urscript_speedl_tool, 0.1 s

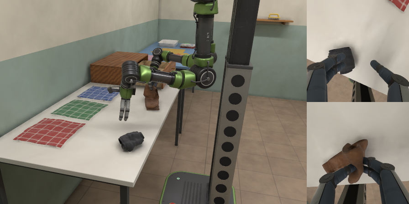R 6 560 1651, -6 99 -14, 38 15 91, 2, tips 0 -9 141, 12 10 144, -12 11 144. L -128 505 1109, -14 99 -2, -15 0 99, 59, tips 0 39 146, 12 -38 147, -12 -38 146. Base. Camera 642, 1 37 93, 100 -3 0

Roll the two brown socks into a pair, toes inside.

speedl(in_tool([0.018, 0.090, 0.022, 0.37, 0.15, 0.31]), a=5) # right
rq_move(255) # right
set_thumb([0.000, 0.000, 0.000]) # right
set_index([0.000, 0.000, 0.000]) # right
set_middle([0.000, 0.000, 0.000]) # right
speedl(in_tool([0.000, 0.000, 0.000, 0.00, 0.00, 0.00]), a=5) # left
rq_move(135) # left
set_thumb([0.000, 0.000, 0.000]) # left
set_index([0.000, 0.000, 0.000]) # left
set_middle([0.000, 0.000, 0.000]) # left
set_base([0.000, 0.000, 0.00])
